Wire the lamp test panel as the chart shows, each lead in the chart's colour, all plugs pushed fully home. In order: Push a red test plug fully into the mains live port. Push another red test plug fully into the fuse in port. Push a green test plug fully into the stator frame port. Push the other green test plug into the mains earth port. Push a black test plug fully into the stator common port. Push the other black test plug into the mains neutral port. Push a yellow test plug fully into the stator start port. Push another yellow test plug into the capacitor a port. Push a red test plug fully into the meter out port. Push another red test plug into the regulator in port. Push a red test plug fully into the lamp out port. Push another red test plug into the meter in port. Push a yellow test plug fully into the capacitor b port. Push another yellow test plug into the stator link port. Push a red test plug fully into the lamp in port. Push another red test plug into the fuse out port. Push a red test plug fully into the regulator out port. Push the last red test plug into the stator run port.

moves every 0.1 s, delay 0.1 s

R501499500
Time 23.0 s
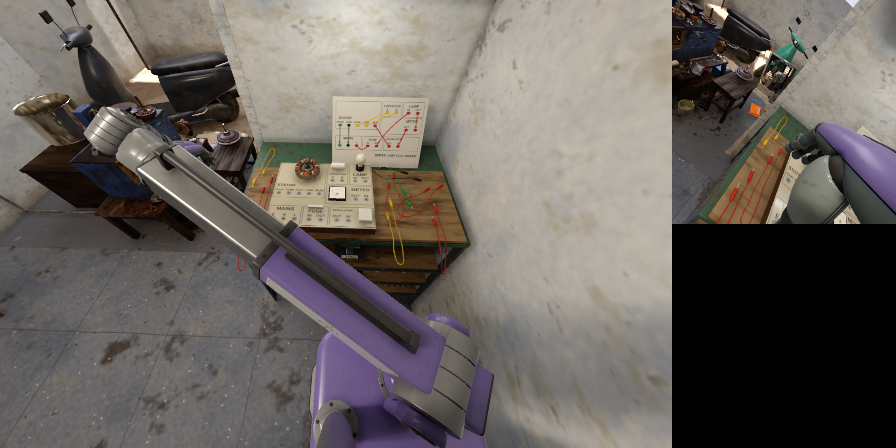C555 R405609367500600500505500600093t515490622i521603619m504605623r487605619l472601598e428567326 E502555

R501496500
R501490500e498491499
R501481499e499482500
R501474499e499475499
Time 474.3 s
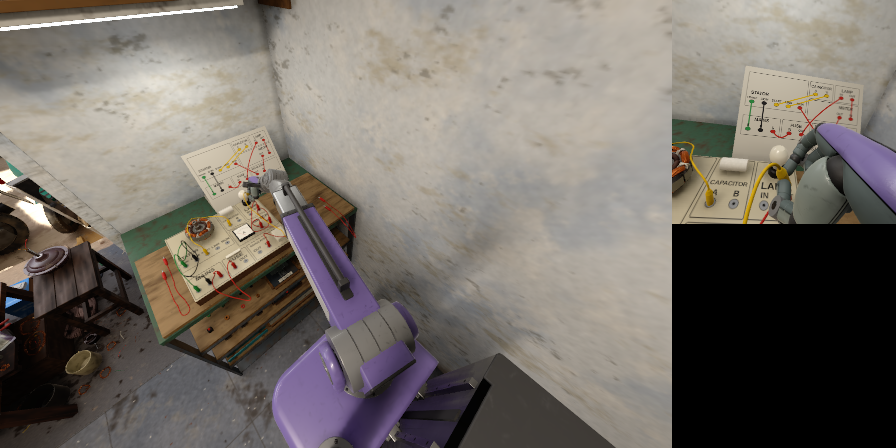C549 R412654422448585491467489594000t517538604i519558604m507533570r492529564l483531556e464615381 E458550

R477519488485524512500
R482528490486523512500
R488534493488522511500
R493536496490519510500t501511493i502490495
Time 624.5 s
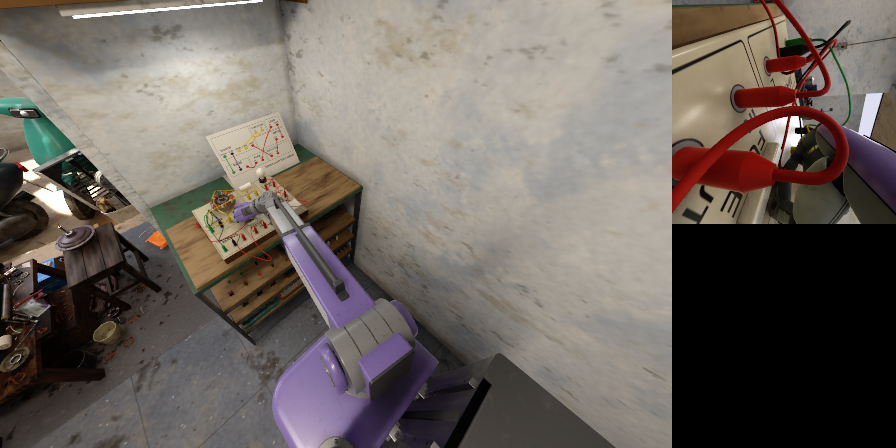C550 R396690420461573556414495449000t517538603i519559603m507532576r492529569l484530560e450647388 E458550

R501482500t501508494i501494496m500500497r500500496l500501499
R499469499t500503497i496498499m500500497r500500496l500501499
R496455498t501503497
R488446496m500501498
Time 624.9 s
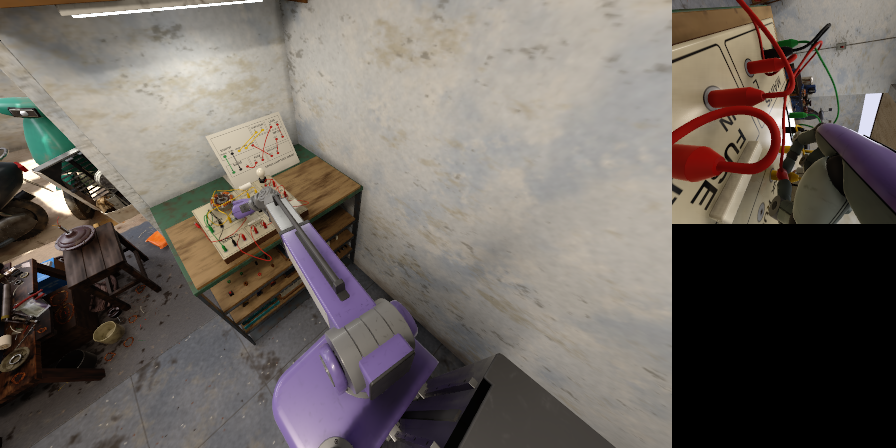C550 R396683420462573556414495449000t517538603i521559603m507532571r492529565l483531557e450641387 E458550

R476443493t501502498
R464446491t501504497i501495497
R456449488t500505496i501494496
R453453487t501507495i502493496
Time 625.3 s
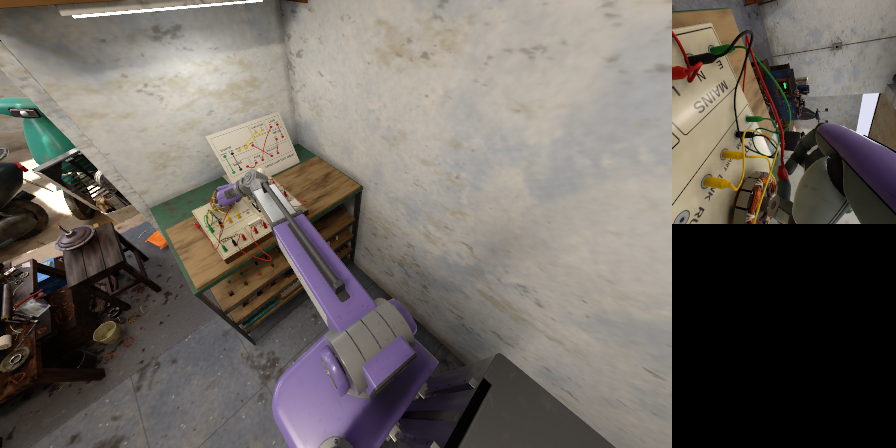C550 R389664418462573556414495449000t518538603i519559604m507532569r492528564l483531556e442623385 E458550

R451455486t501508495i502492496
R450456486t501509494i502491495
R451455486t501510494
R455453487t501513493i501489494
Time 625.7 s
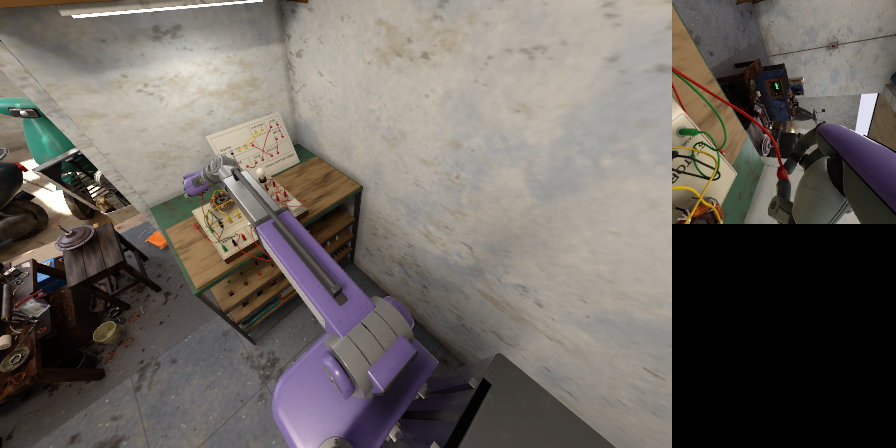C550 R367643413462573556414495449000t518538603i520558603m507532569r492528564l483531556e425607382 E458550

R458448488
R464444489
R470440491
R476437493
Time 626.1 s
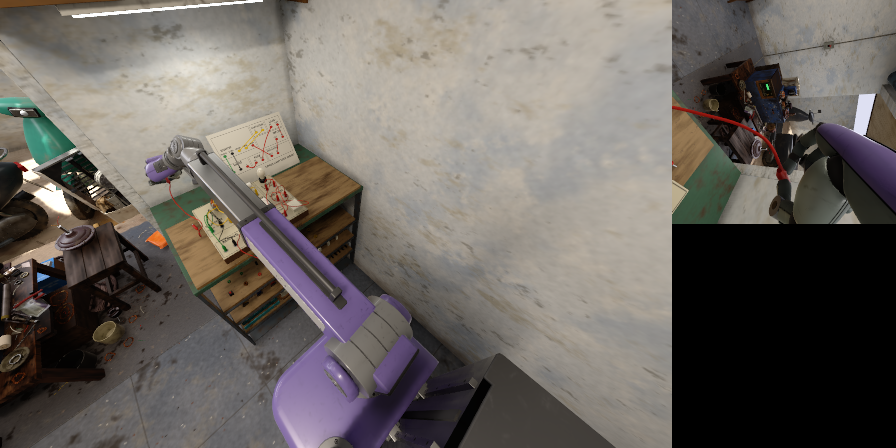C550 R349623408462573556414495449000t517538603i520558603m507532569r492528564l483531556e409590379 E458550

R483434495
R489432497499502501500
R496431499499504501500
R503432501498505501500t503512492i501490494
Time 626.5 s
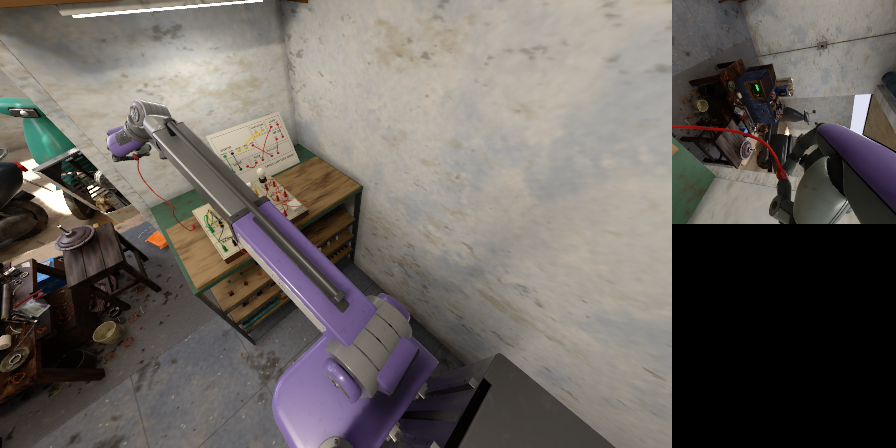C550 R341601406462573556414495449000t517538603i520558603m507532569r492528564l483531556e401567378 E458550

R511432503497507502500t502508495i500494497
R520436508496510502500t501506496i499495498
R530440513496512503500t501506496
R529456512497510502500i500495498
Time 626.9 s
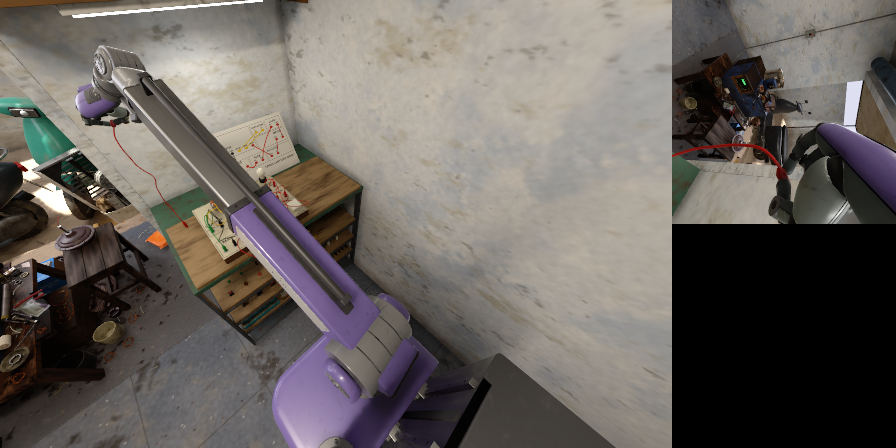C550 R344571407467575557409491459000t517538604i519559604m507532569r492528564l483531556e402544378 E458550

R518476507
Rt501508495i501494497
Rt501506496i501495498
hold
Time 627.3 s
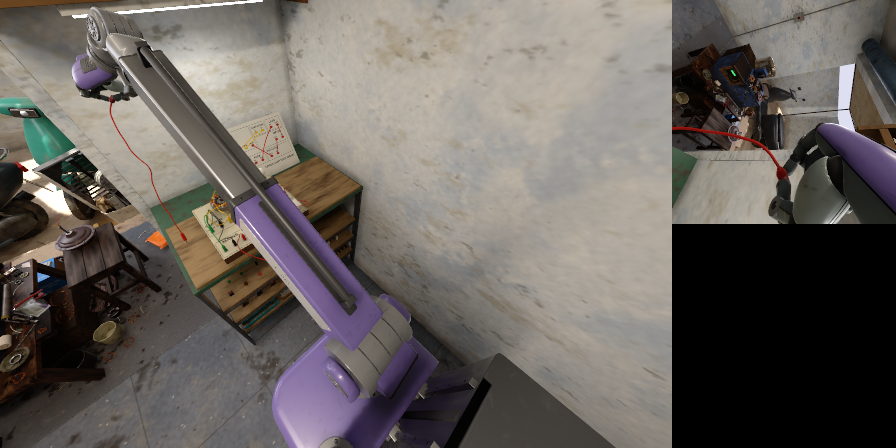C550 R351560410471576557406489467000t517538603i519559604m507532569r492528564l483531556e408534379 E458550

hold
R523487509498507502500
R545475518495513503500
R561473524494517504500
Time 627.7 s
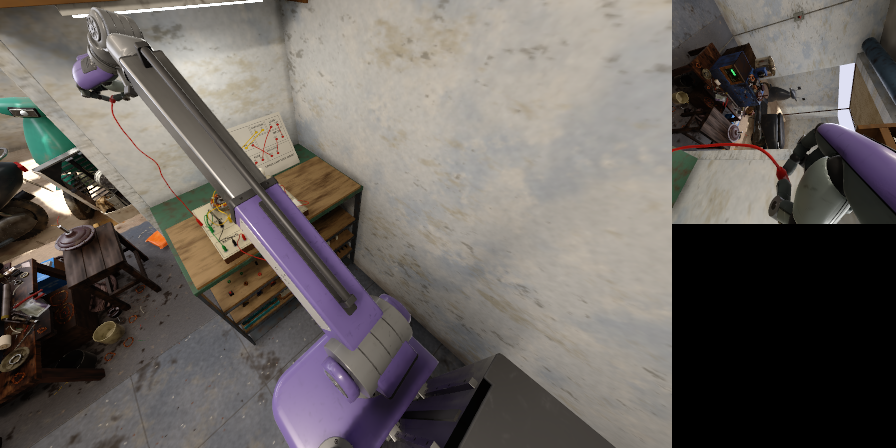C550 R352560411471576558406489467000t517538603i519559604m507532569r492528564l483531556e410533379 E458550

R562480526494518504500t501508495i501494496
R562487527494519505500t501509495i501492496
R564489528493519505500t502510494i502491495
R563491528494520506500t502511493i502490495
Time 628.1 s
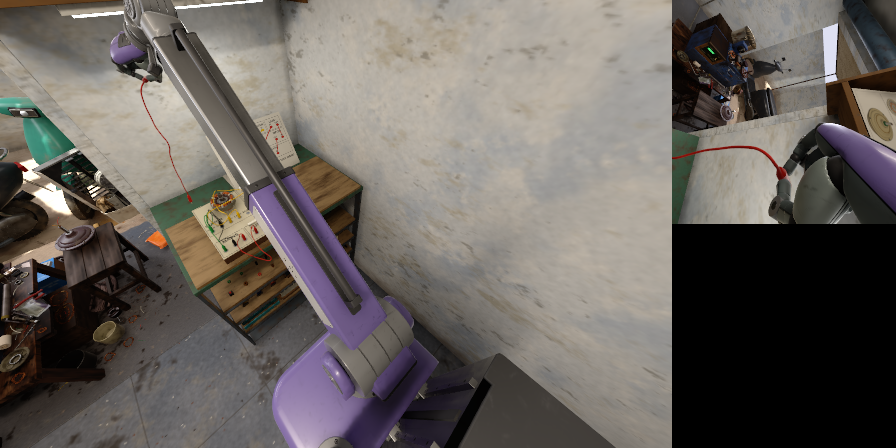C550 R378551422481580557402480495000t517538603i519559604m507532569r492528564l483531556e429527382 E458550

R563492529494520506500t502513492i502490494
R563495529494520506500t502514491i502489493
R563496531494520506500i502489494
R562497532495521506500
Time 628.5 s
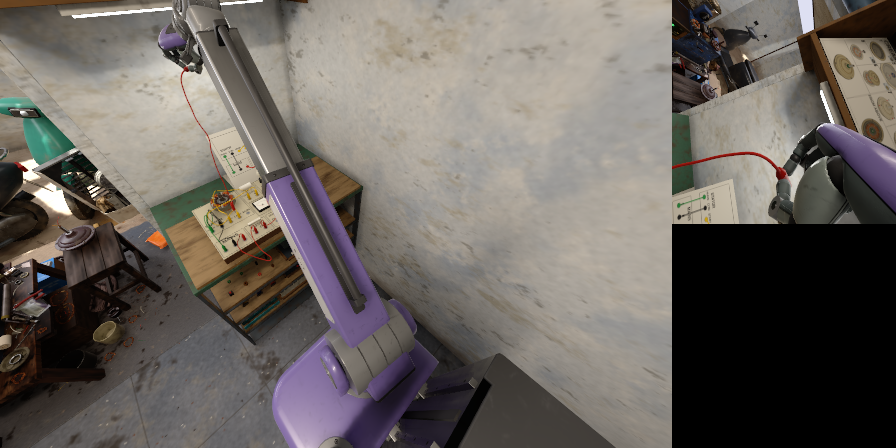C550 R403548433489584553406473523000t517538604i519558604m507532569r492528564l483531556e447526386 E458550

R561498532496520506500
R560500532497519507500
R560501533497518507500
R559502534497517506500
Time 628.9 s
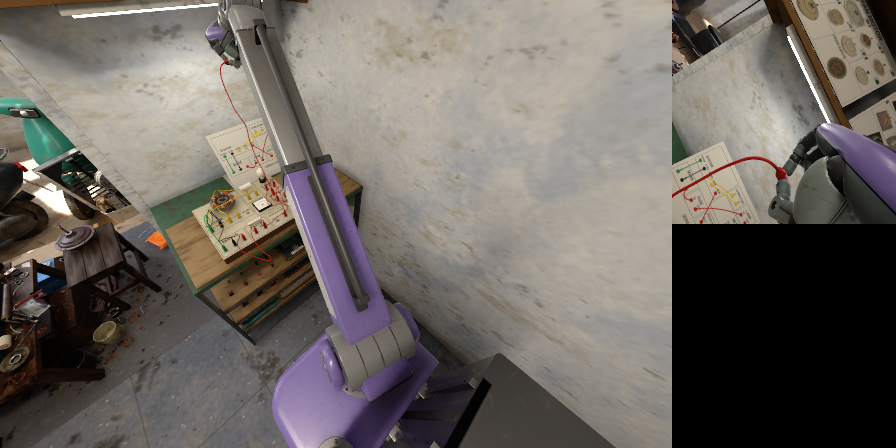C550 R427548446494587550419467549000t517538604i519558604m507532569r492528564l483531556e464526392 E458550

R558503535498515505500
R558504536498514505500
R557506537498513505500
R556508539499511504500
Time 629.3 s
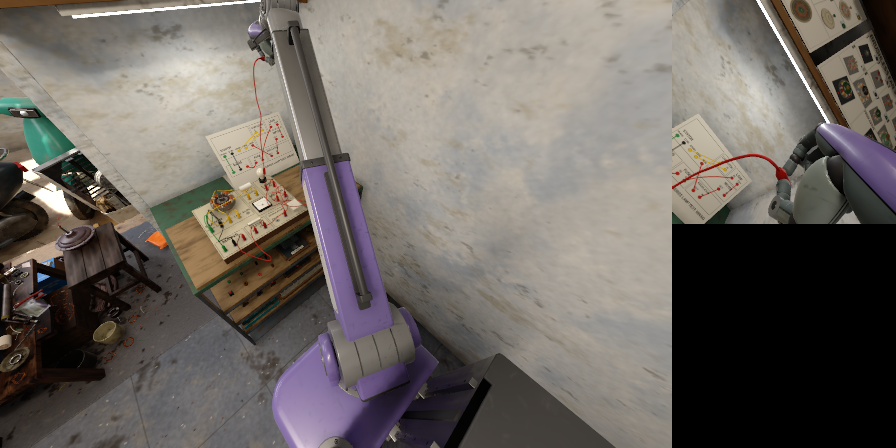C550 R451549460497588547435463566000t517538604i519558604m507532569r492528564l483531556e479528400 E458550

R553510539500509503500
R549511537500507502500
R542511534500505502500
R533509528
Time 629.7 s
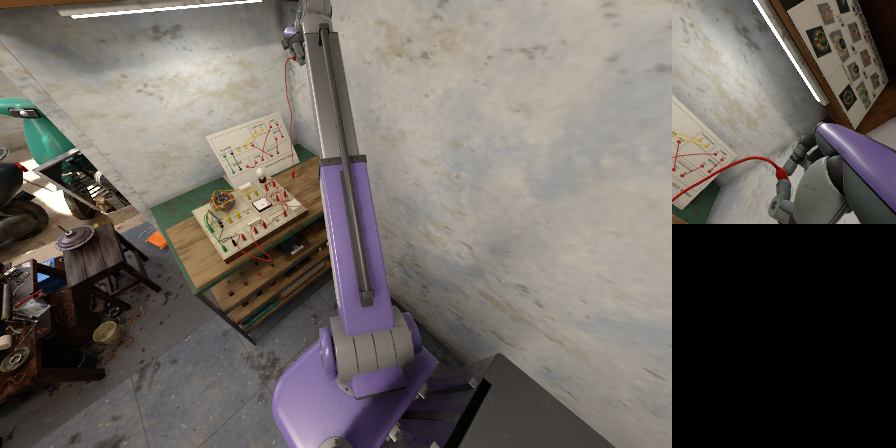C549 R471555482498589546445461574000t517538604i519558604m507532569r492528564l483531556e495534420 E458550

R524507520
R512503509
Rt501512491i501491495
R500499499t501508494i501495498
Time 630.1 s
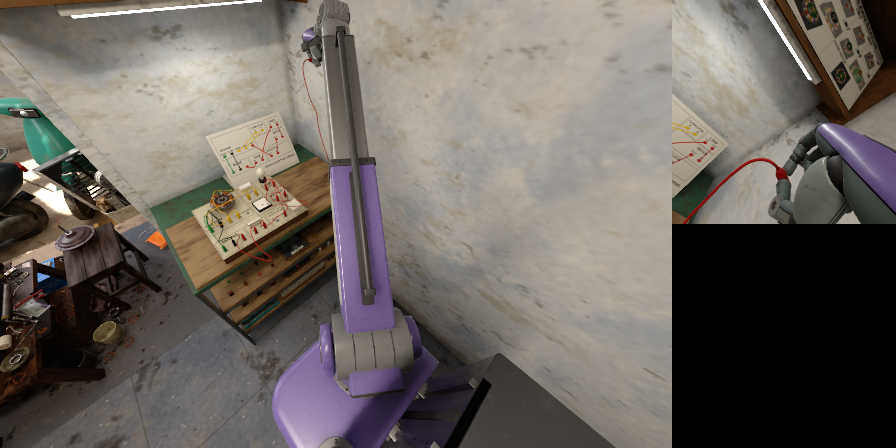C549 R483559492499589546448460576000t517538604i519558604m507532569r492528564l483531556e504536428 E458550

Rt501507495i501496499
Ri501496498
hold
R500499498
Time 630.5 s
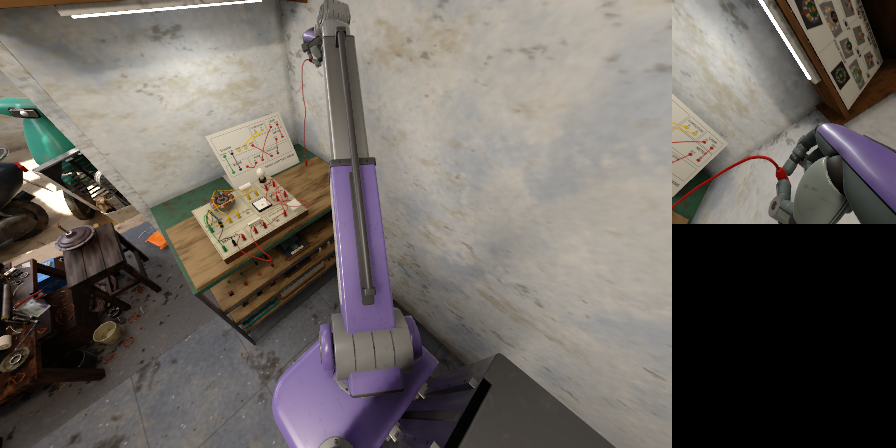C549 R483559493499589546448460576000t517538604i519559605m507532569r492528564l483531556e504536428 E458550

R499499498
hold
hold
hold
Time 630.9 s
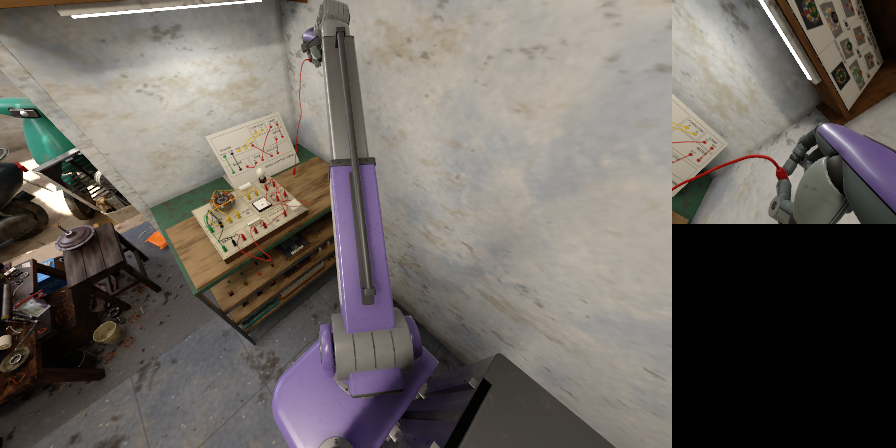C549 R483559492499589546448460576000t517538603i519559604m507532569r492528564l483531556e503536428 E458550

hold
hold
hold
R500505499
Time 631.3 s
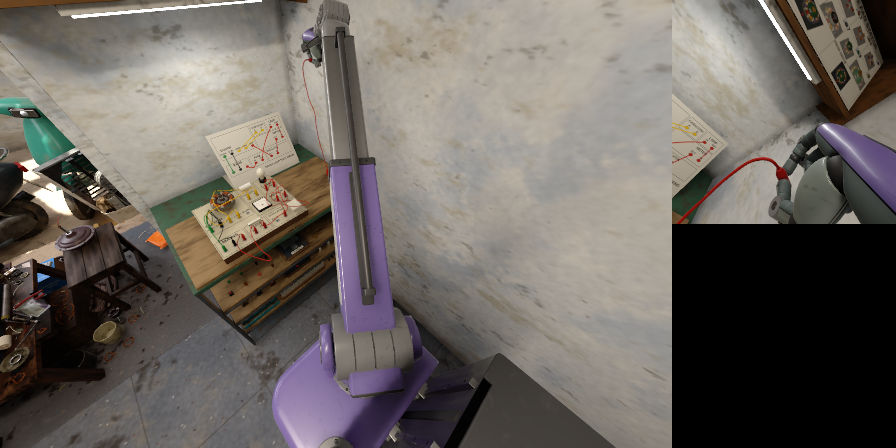C549 R483559492499589546448460576000t517538603i519559604m507532569r492528564l483531556e503536428 E458550

R499513500
R499524502
R499532503
R498539504
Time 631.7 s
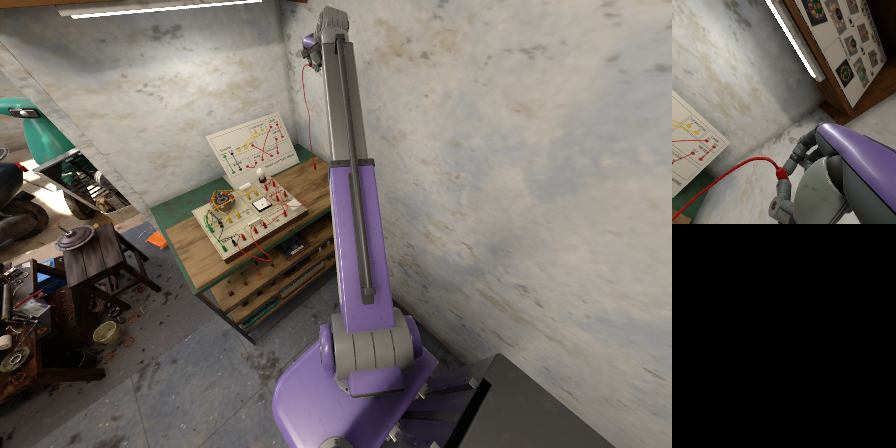C549 R483564493499589546448460576000t517538603i519559604m507532569r492528564l483531556e503541428 E458550

R497544503500501500500
R496546501499503502500
R495546498498505504500
R494546494497507506500
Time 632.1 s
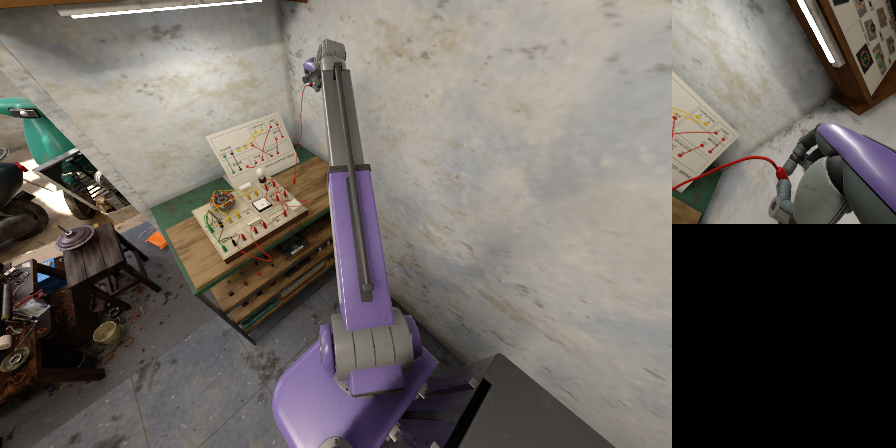C549 R482581495499589546450460577000t517538603i519559604m507532569r492528564l483531556e502556429 E458550

R492544490496509508500
R490541484495512510500
R487540478494514511500
R486537474494516512500i501494497
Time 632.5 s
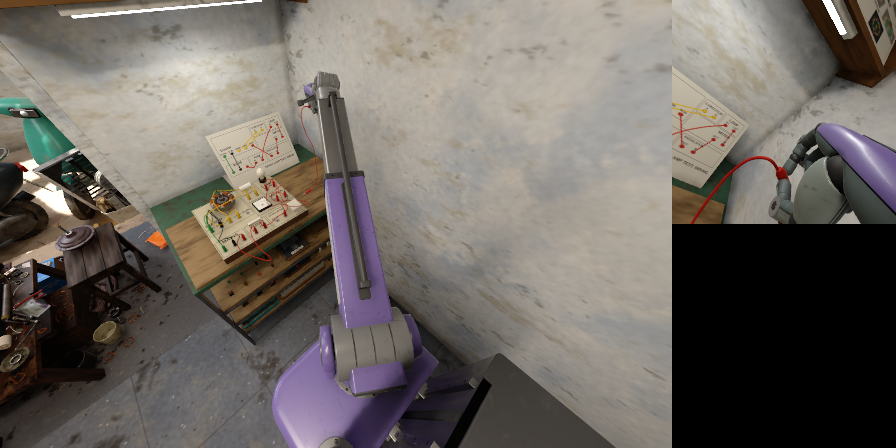C549 R478600491494591541465460584000t517538603i519559604m507532569r492528564l483531556e498572424 E458550

R485534472494517514500t501509494i501493496
R484533469494519515500t501510494i501492496
R484531468494521517500t501511493i502491495
R484531467494522517500t501512492i502490494
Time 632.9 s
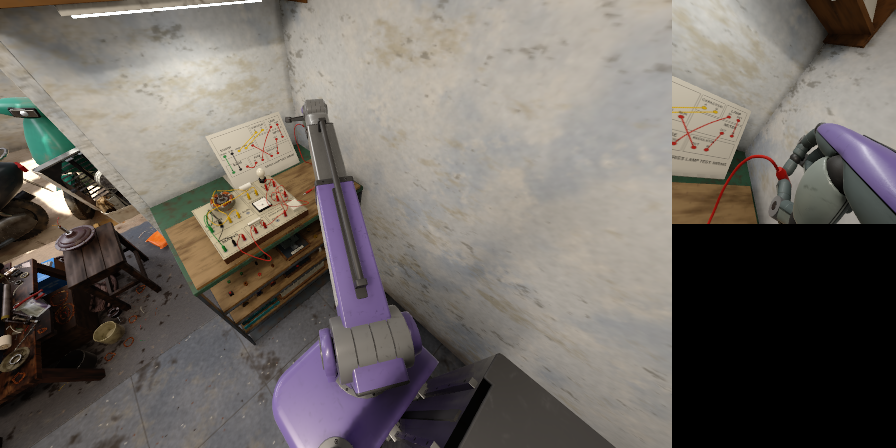C549 R473613482487592537489462592000t517538603i519559604m507532569r492528564l483531556e490585413 E458550

R483530467495522518500t502513491i502489493
R483530466495523518500
R483528466496523519500
R483527465497523518500
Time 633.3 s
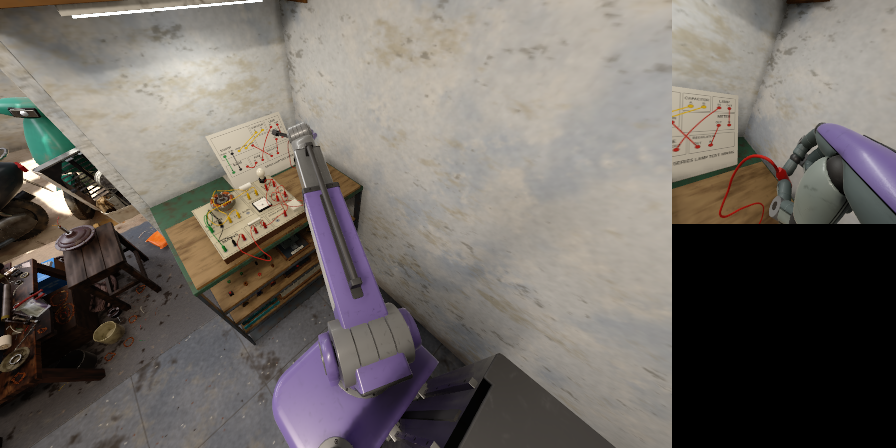C550 R463625459474589536530472591000t517538603i519558604m507532569r492528564l483531556e479594391 E458550

R483526465498523518500
R482525464498523518500
R482524463498522518500
R482523462499521516500
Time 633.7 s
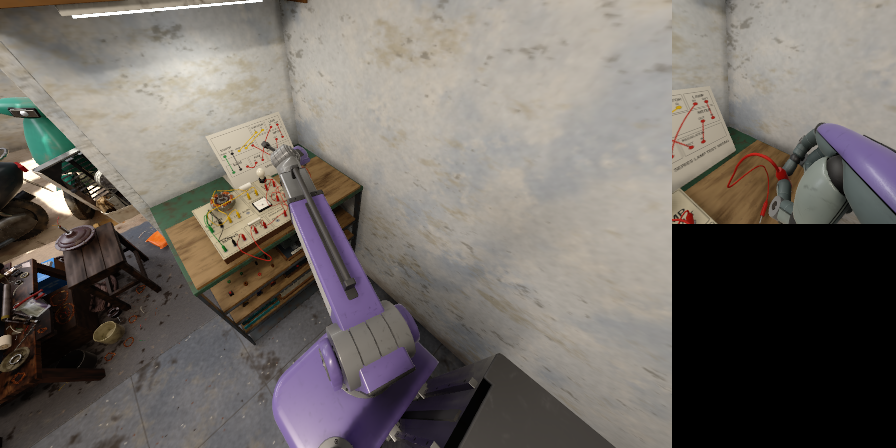C550 R456636445464582544562486577000t517538603i519558604m507532569r492528564l483531556e470603377 E458550

R482522461500521515500
R481521461500519514500
R481519461500517513500
R481520461500515511500
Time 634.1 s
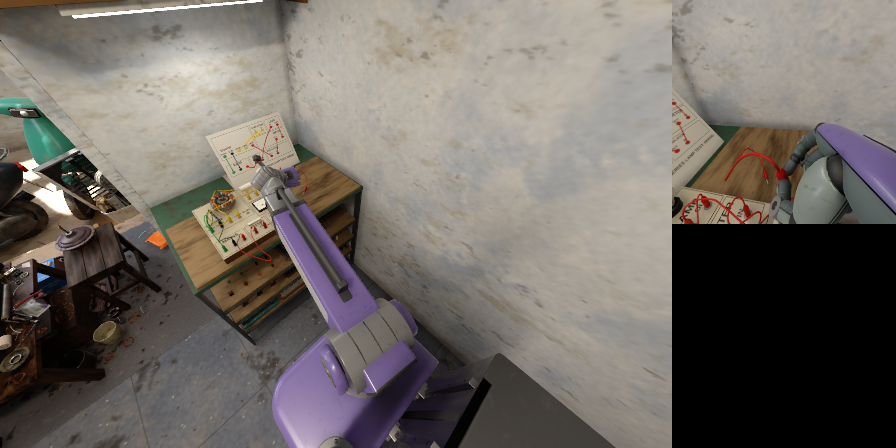C550 R448645430461574555583501556000t517538603i519558604m507532569r492528564l483531556e460611364 E458550

R482521461500513509500
R483524463500510507500
R484528466499507506500
R488535474499504504500
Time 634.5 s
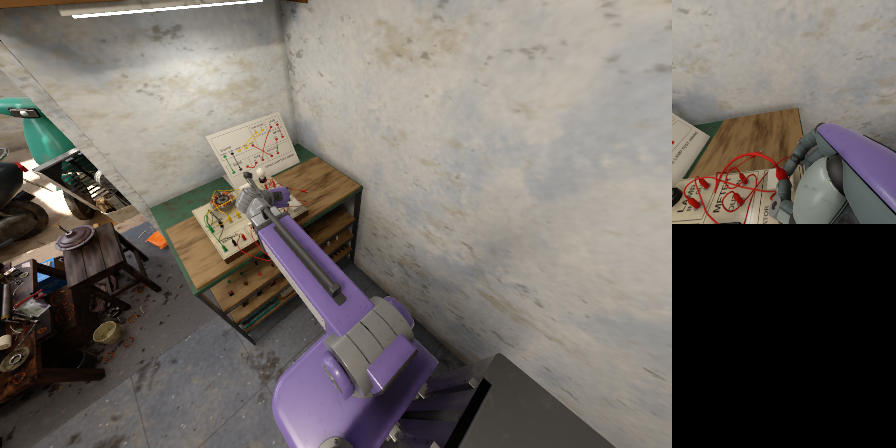C550 R441653415463568564591512540000t517538603i519558604m507532569r492528564l483531556e451618351 E458550

R492540482
R496540490
R499537496
R501529500
